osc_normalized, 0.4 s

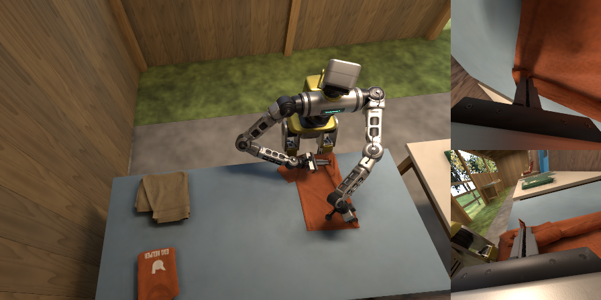R 245 7 63, -1 98 -21, 100 1 -1, 4. L 566 65 35, 25 58 -77, -95 -1 -32, 3. Base. Camera 923 -531 1426, -52 -2 -85, 8 99 -6

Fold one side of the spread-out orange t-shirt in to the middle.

[0.004, -0.052, -0.100, 0.108, -0.003, -0.003, 0.91, -0.004, -0.029, -0.032, 0.081, -0.036, 0.022, 1.00, 0.000, 0.000, 0.000]
